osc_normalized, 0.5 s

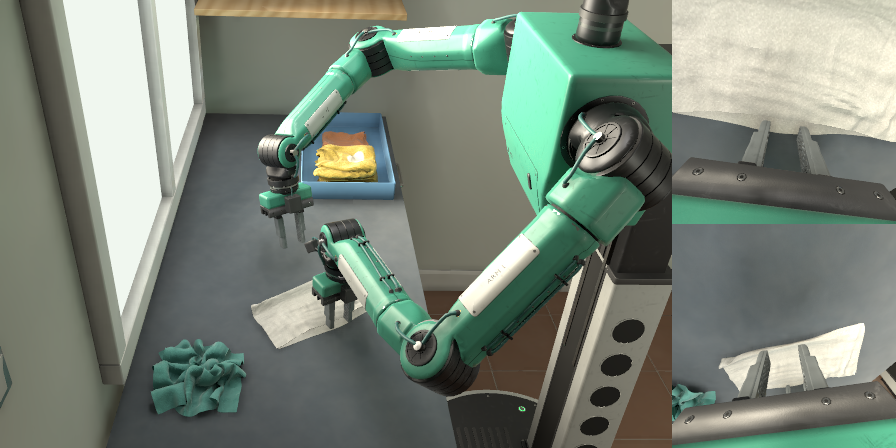R 569 -174 880, -14 24 -96, -87 -49 1, 35. L 466 2 798, 0 1 -100, -87 -50 0, 34. Base. Camera 542 1113 1782, -5 -83 -55, -100 3 3

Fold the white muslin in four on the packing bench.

[0.000, 0.000, 0.000, 0.000, 0.000, 0.000, 0.36, 0.002, 0.003, -0.025, 0.000, 0.000, 0.000, 0.38, 0.000, 0.000, 0.000]
